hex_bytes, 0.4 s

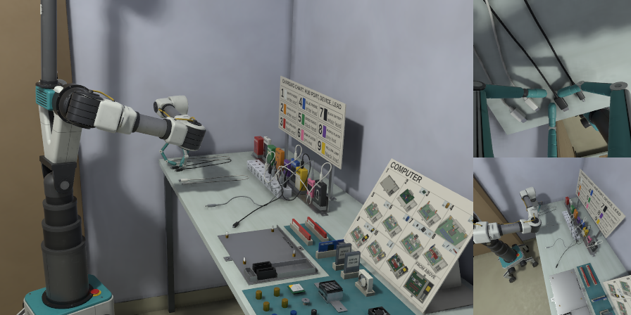R -242 807 2290, 0 100 0, -52 0 -85, 23, tips 0 -18 167, 15 9 168, -16 9 168. Base. Camera 796, 0 31 95, 100 -1 0

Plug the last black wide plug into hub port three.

7FE80283B800800800DE4800800800800800800800800800800800800
